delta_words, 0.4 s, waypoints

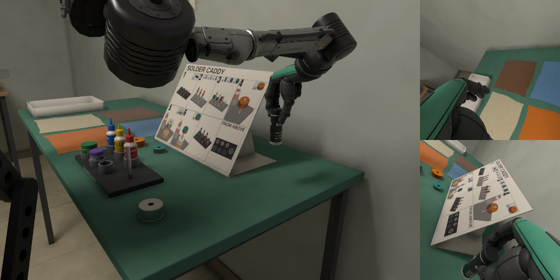R 158 154 677, -5 97 23, -27 -23 93, 21, tips 15 27 124, 24 64 125, 6 62 125, -10 43 56, -22 42 51. L -460 -90 1079, 0 100 1, -3 1 -100, 96, tips 15 12 123, 21 -106 124, 4 -106 125, -13 -107 122, -28 -104 102. Base. Camera 334, 0 30 95, 100 0 0

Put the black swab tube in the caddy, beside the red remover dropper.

R left 77 up 18 near 36 ccw 17 close 15t501514496i499493498m500495498r500500500l500500500 L right 0 B500500500
